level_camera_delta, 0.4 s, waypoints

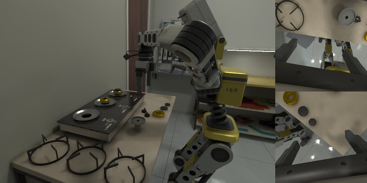R 326 282 1277, -40 88 -24, -52 0 86, 110. L 35 201 669, 0 100 0, 38 0 92, 110. Base. Camera 517, 1 32 95, 100 -2 0

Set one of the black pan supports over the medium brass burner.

R500500500500500500501 L500500500500500500500 B500500381
